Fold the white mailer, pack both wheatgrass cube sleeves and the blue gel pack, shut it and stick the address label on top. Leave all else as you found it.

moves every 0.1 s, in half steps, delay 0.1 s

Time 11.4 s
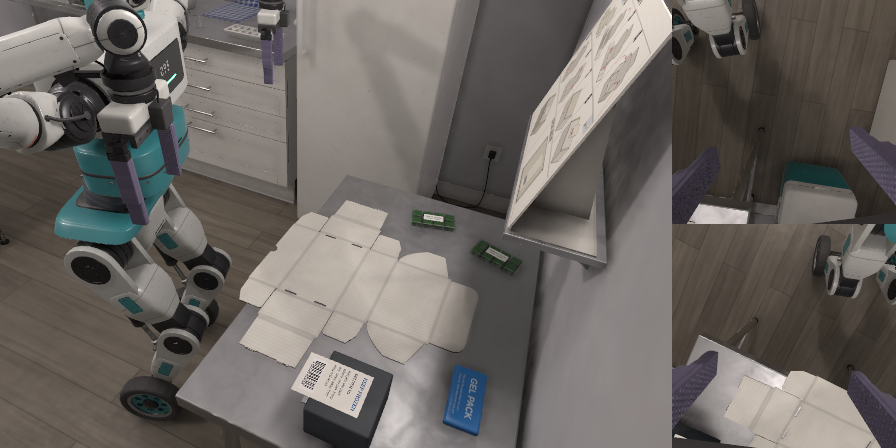C539 R433614402500600500510500600128e369565366 L463624565500600500510500600128e405548612

hold
R500494500 L500494500
R500480500e500482500 L500480500e500482500
R500464500e500464500 L500464500e500464500
R500454500e500454502 L500454500e500456500
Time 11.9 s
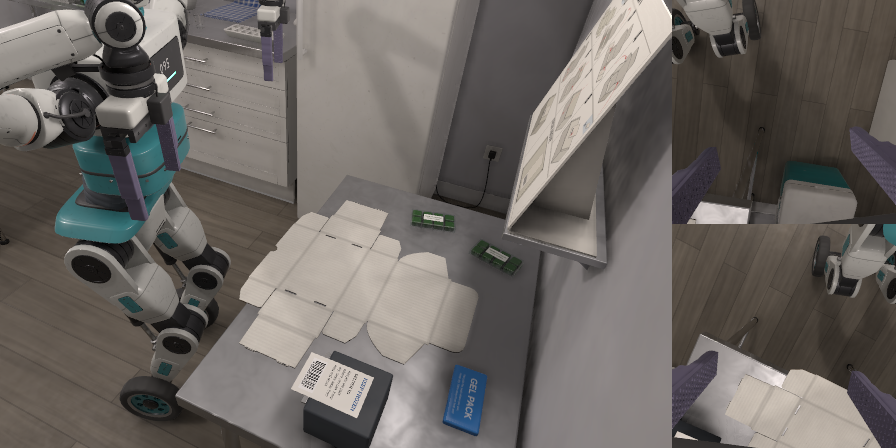C539 R433609402500600500510500600128e369561366 L464620565500600500510500600128e405544611

R500452500e500454502 L500452500e498458498
R500458500e500458500 L500458500e500460500
R500468500e500464498 L500468500e502460502
R500484500e501478496 L500484500e502472502
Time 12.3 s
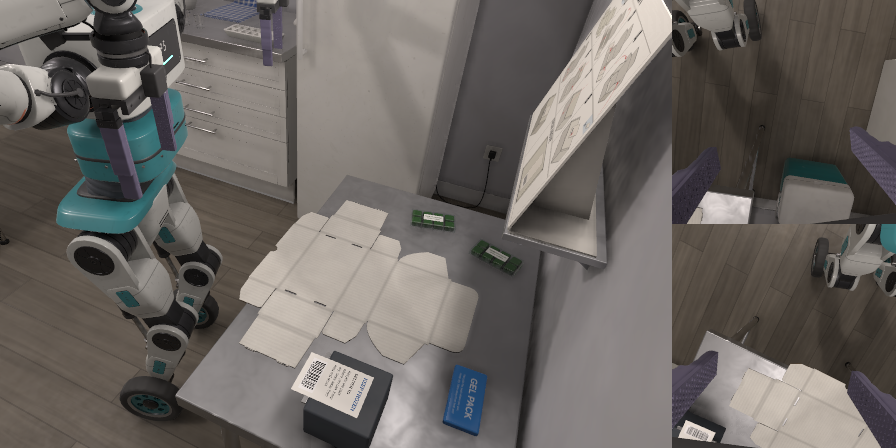C539 R433601402500600500510500600128e369553367 L464611565500600500510500600128e405537611

R500496500
L500500500
hold
hold
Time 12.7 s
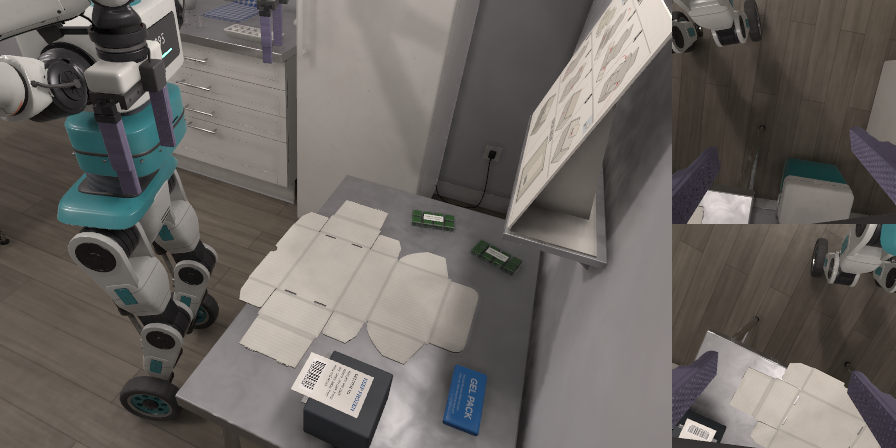C539 R433599402500600500510500600128e369551366 L463610565500600500510500600128e405533612

hold
B503500494
B510500480
B519499463
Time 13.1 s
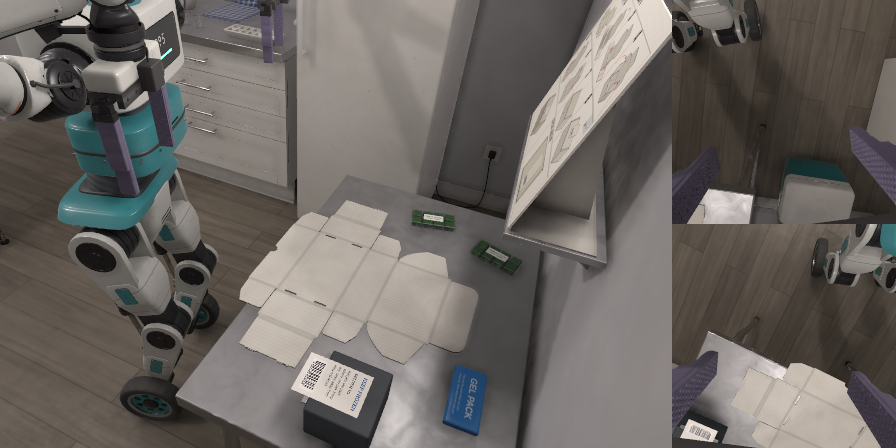C539 R431599400500600500513500599128e367551366 L467610563501600500512500599128e410533611

R502502498 L505502497 B526499449
B531499440
R500500498 B533498436
B531498438
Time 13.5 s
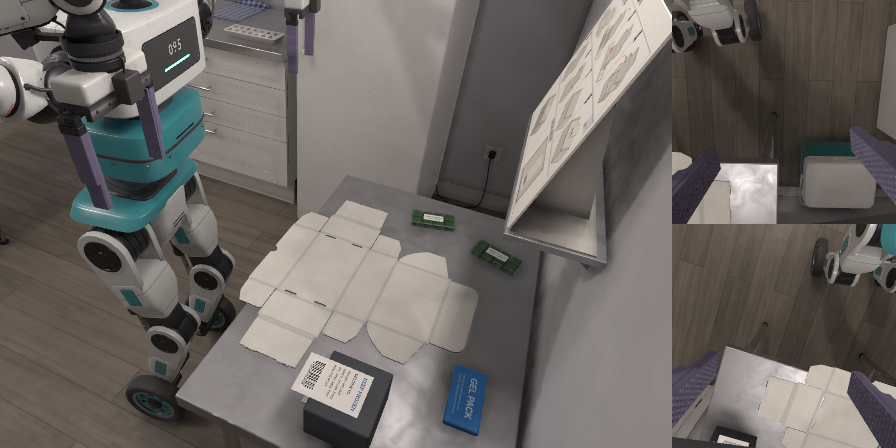C539 R427599389500600500530500595128e357551367 L490610543500600500530500596128e442533600

B527498445
B521499457
B513500473
B505500490
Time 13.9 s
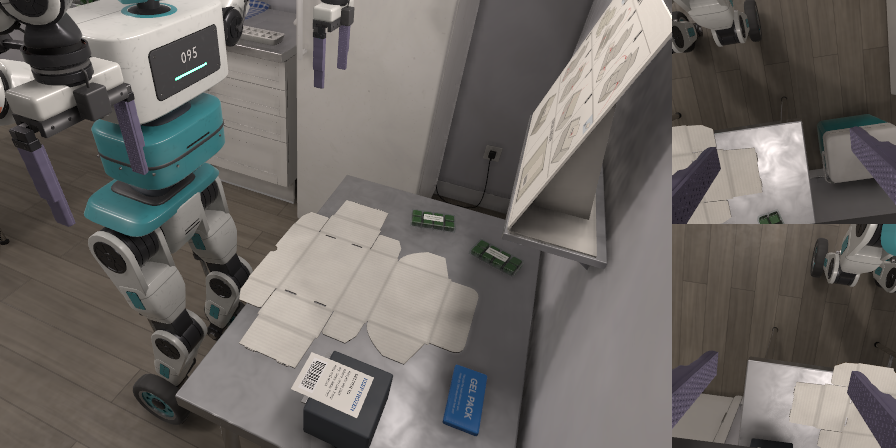C539 R422600381500600500542500591128e350551369 L505610525500600500542500591128e465533588

R501498504 L497498505
hold
R500500500
hold
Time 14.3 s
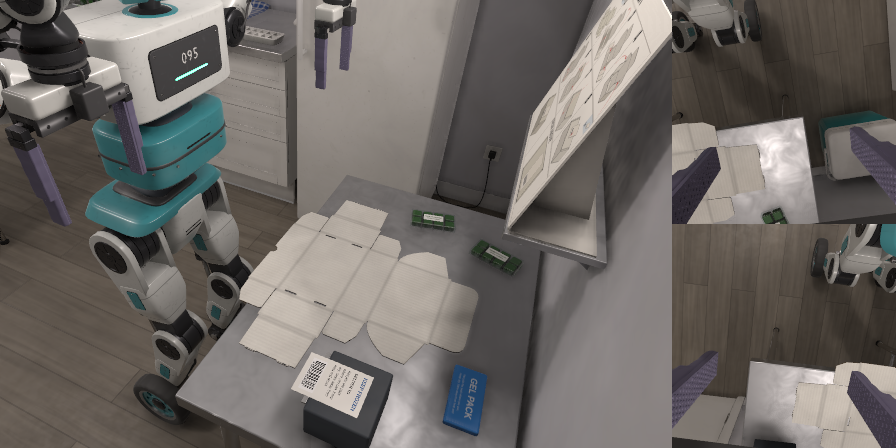C539 R422599382500600500542500591128e350550369 L505610526500600500542500591128e465533589

hold
hold
hold
R502502502502500500500
R506506507506500499500
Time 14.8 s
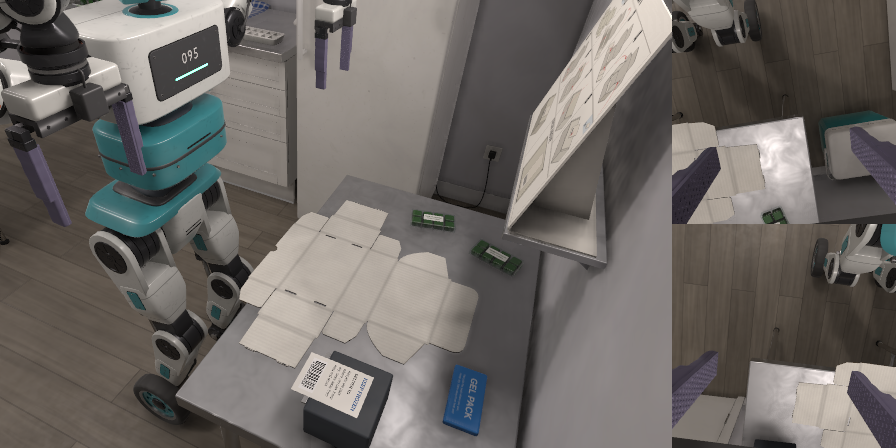C539 R422599382500600500542500591128e350551369 L505610526500600500542500591128e465533589

R509510514509502496500e499508496
R515514521515504495500e497510496
R520516528521504492500e497514495
R526518535527506490500e498520490
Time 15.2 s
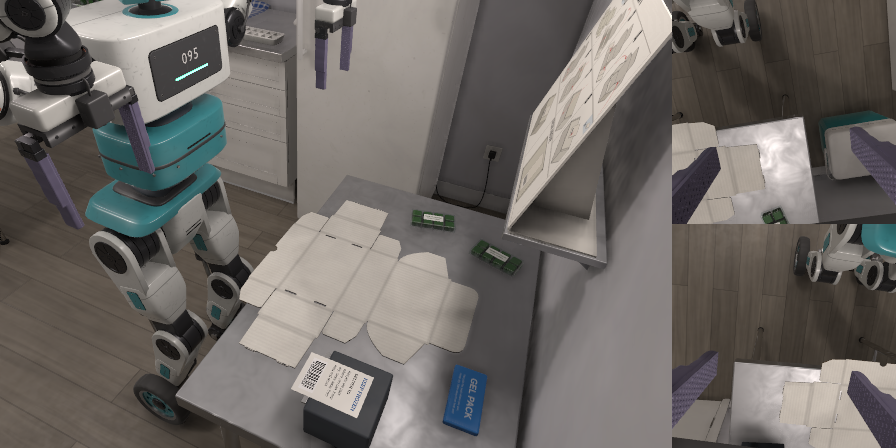C539 R425602386504599512544488589128e350553368 L505610526500600500542500591128e465533589

R531520542530508490500e499524488
R537520549536510488500e499528488
R542514555540512487500e499534486
R549508559544516487500e501536485
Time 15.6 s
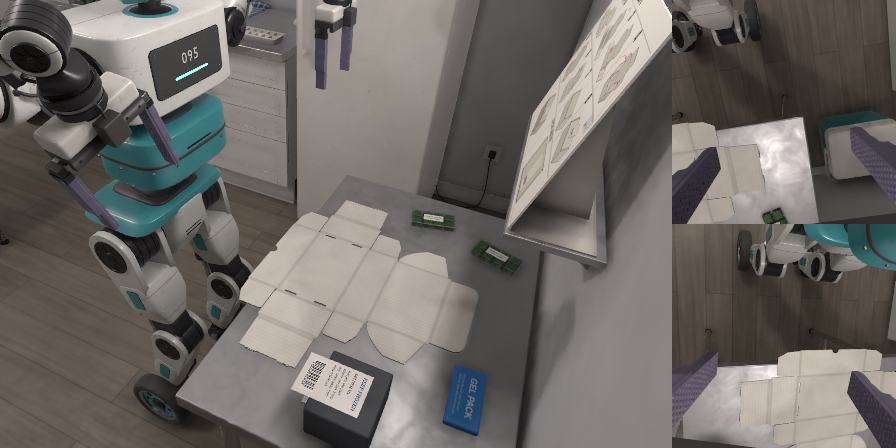C539 R432606395513593533548465580128e350557366 L505610526500600500542500591128e465533589

R554502562550520487500e503540485
R560496561554522487500e503544485
R565488558557524488500e507546484
R570482553560528494500e513546483
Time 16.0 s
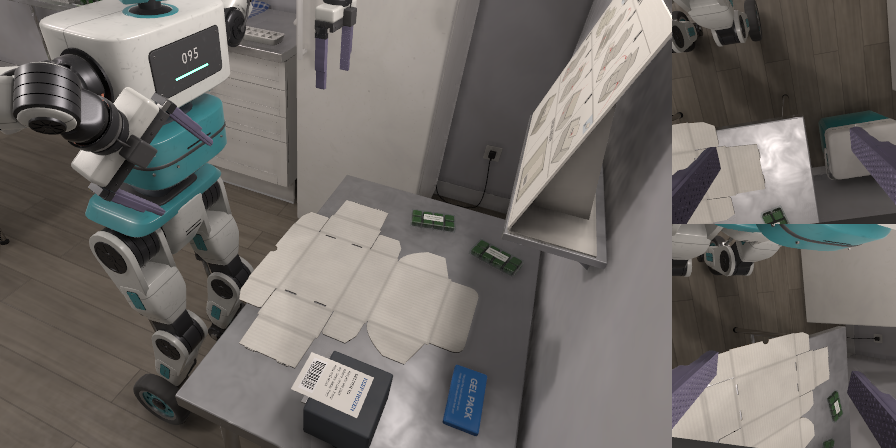C539 R446606410531568566554430547128e351568362 L505610526500600500542500591128e465533589

R577478543563534497500e513550485
R580478532564536501500e511552485
R584480521564538505500e518550486
R588490510566542513500e524548487
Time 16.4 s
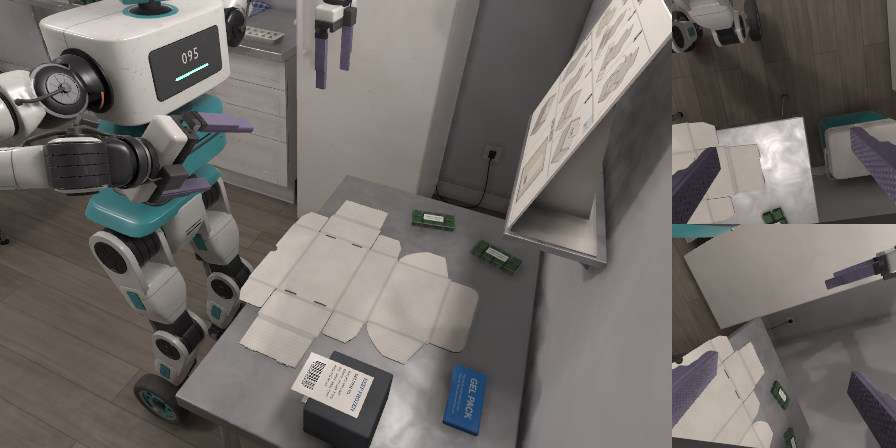C539 R464601418551532580560420494128e354580358 L505610526500600500542500591128e465533589

R590506500566544521500e524552489
R588528492565544527500e529554490
R583554487562544534500e531548491
R579576487558544545500e538550494
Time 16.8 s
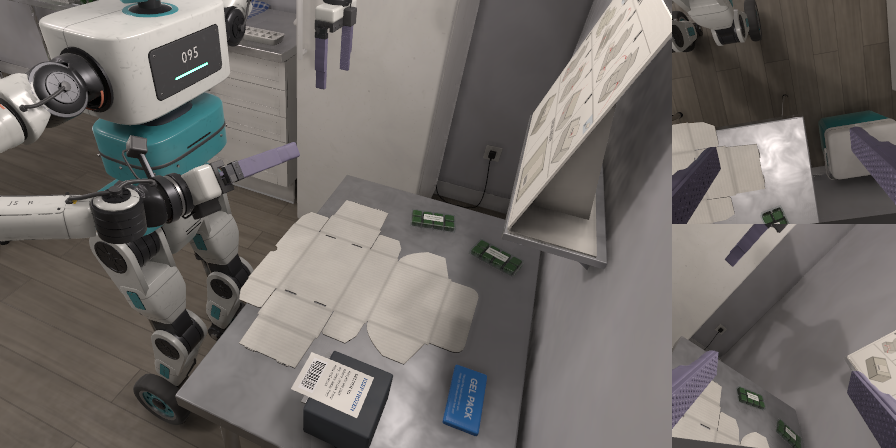C539 R481605417570507571562445445128e359590356 L505610526500600500542500591128e465533589

R575578488556544552500e538544494
R570562483553544550500e540534496
R563546479553544548500
R553544479551544549500
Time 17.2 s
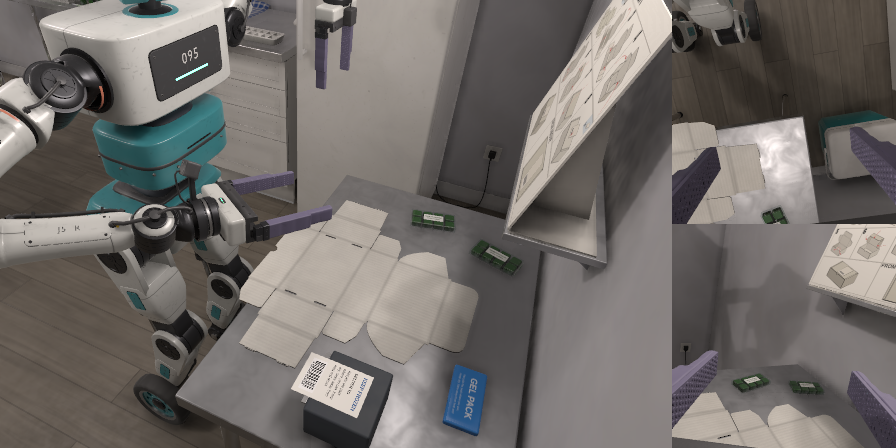C539 R499621413588512545545505411128e370601355 L505610526500600500542500591128e465533589

R541552483551542551500
R531560491554542552500e551516498
R523566503561544557500e561516499
R513568516570546559500e566518503
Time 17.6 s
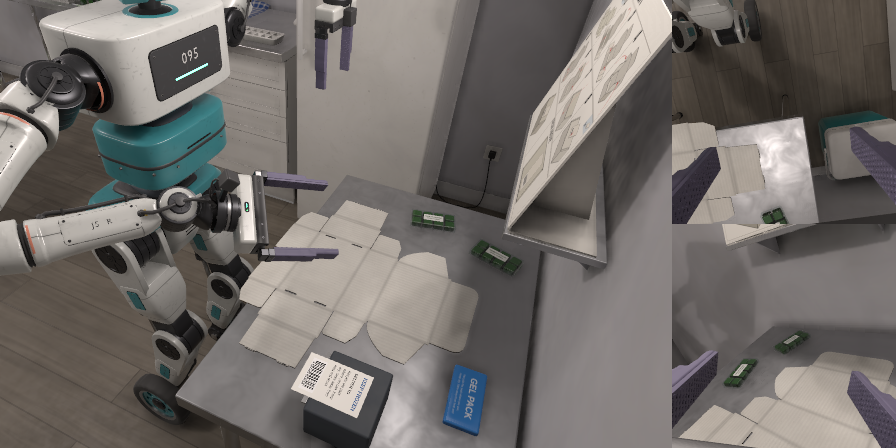C539 R506634412591533526504555416128e381605355 L505610526500600500542500591128e465533589

R502570530572546559500e567520506
R490568541566544560500e568518510
R475568546557542559500e566514513
R463564549549542559500e564510513
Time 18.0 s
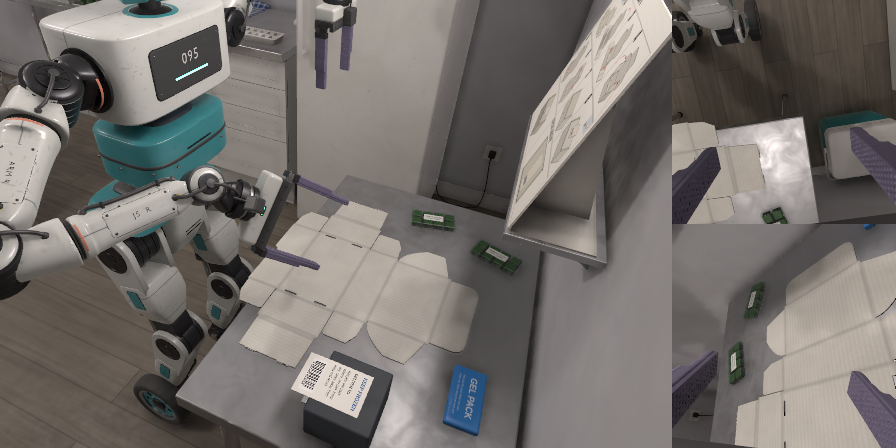C539 R504649420577561521450577460128e396609357 L505610526500600500542500591128e465533589

R453558551541542559500e563510515
R445550548532540557500e561504518
R438544544523538552500e557502519
R434536538517536550500e555498519
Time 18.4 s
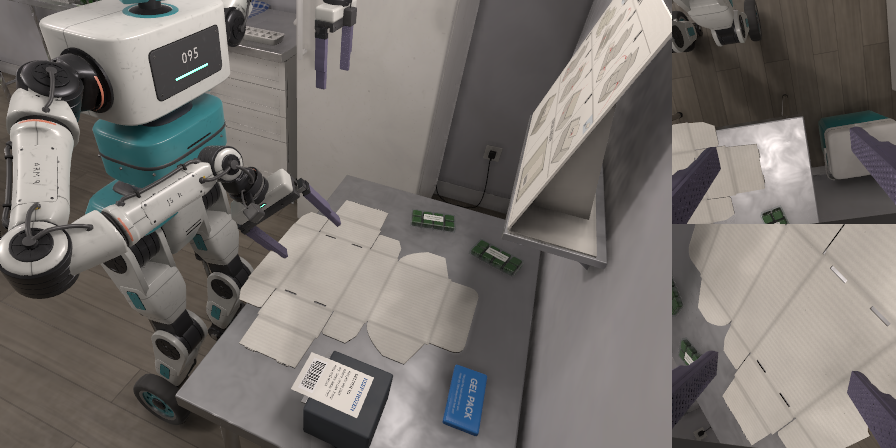C539 R492661431552583519415553499128e409611360 L505610526500600500542500591128e465533589

R431528533510532547500e551496520
R434520524503530544500e549496520
R436514517500528539500e543494520
R439508513497524533500e539494520
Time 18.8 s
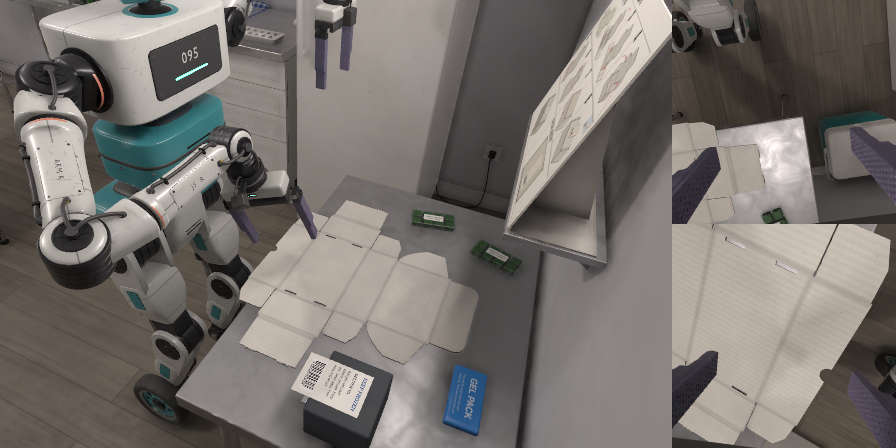C539 R477665437526595514405523523128e419610365 L505610526500600500542500591128e465533589

R444502508494520530500e534494517
R449500502491518526500e532494518
R457498501490516520500e528494517
R465498499491514516500
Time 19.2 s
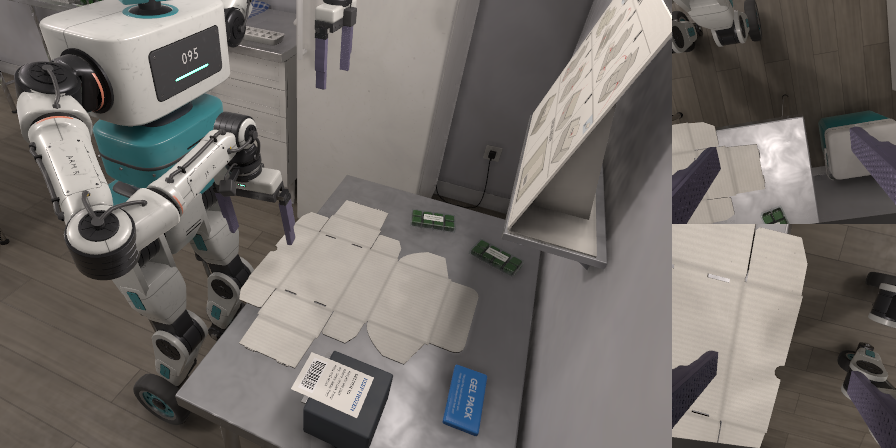C539 R466665438509599506407506536128e426609368 L505610526500600500542500591128e465533589

R473498498493510514500
R479496496494508511500
R485496497495506507500
R494498499496502503500
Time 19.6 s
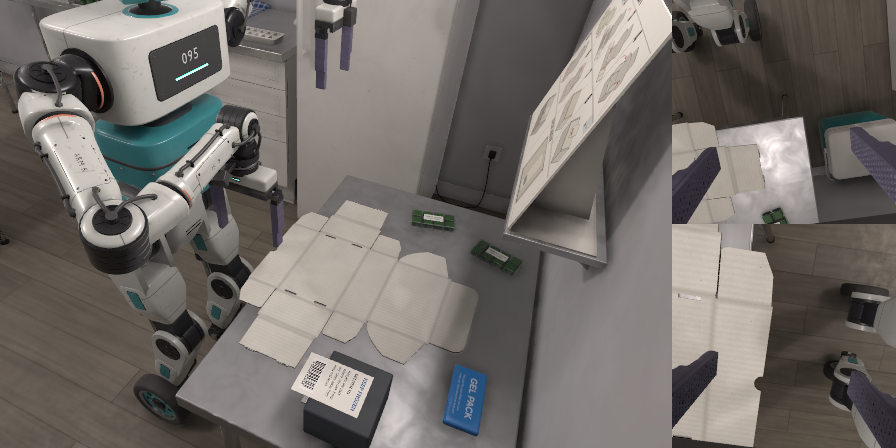C539 R461665437501600501409500542128e429608370 L505610526500600500542500591128e465533589

R498500500
hold
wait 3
L497502496496496503500
L494502493495490503500
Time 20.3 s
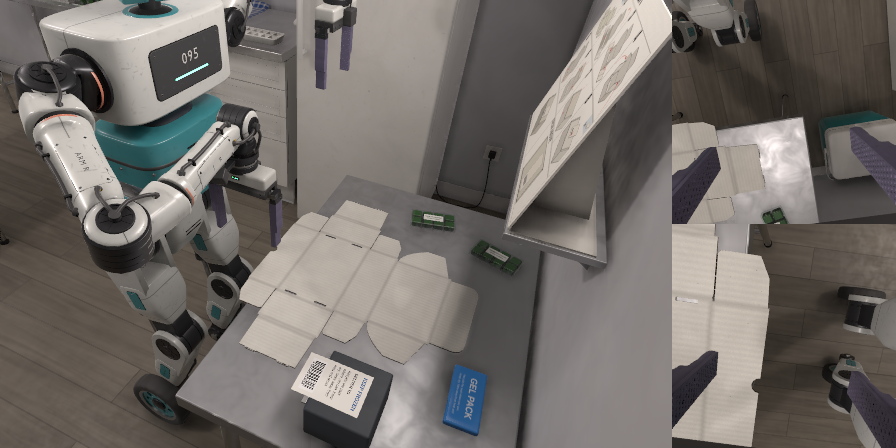C539 R461665438500600500409500542128e429608370 L505610525500600500542501591128e465533589

L494504489493486504500
L490504484489484506500
L490504480486480511500
L489504478484476513500
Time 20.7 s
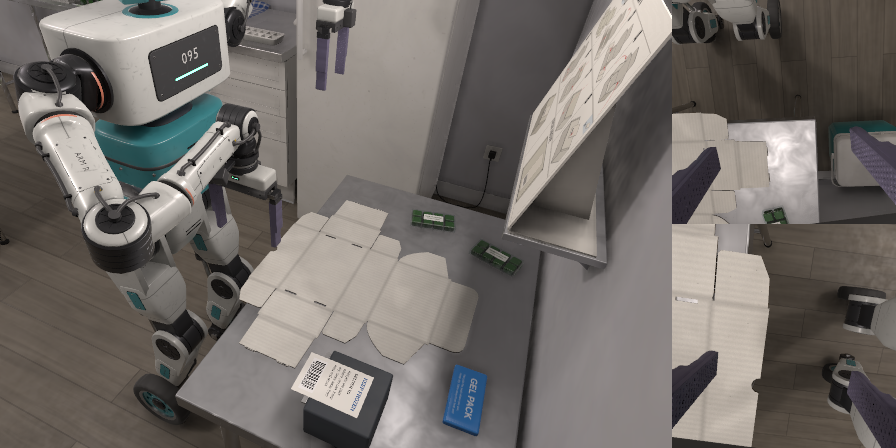C539 R461665438500600500409500542128e429608370 L503611522495599491529511595128e466535591

L486504474482472514500
L485502468481466516500
L484500464480462521500e506528519
L484496461479460525500e509534523
